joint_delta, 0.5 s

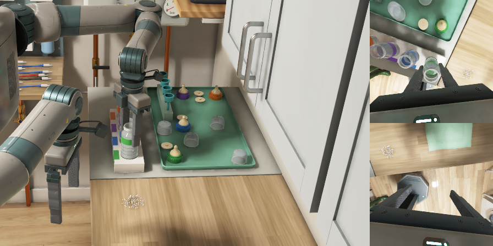R joints 93 63 -81 144 101 -96 82, 375 -282 183, 0 0 -100, 0 -100 0, 128. L joints 86 41 -90 132 -95 90 -44, 444 155 97, 0 0 -100, 70 -72 0, 50. Torso joints 770. Base. Camera 716 -1343 1052, -6 86 -51, 99 12 8

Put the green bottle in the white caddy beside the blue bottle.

L479500472497459480499494 B500500500
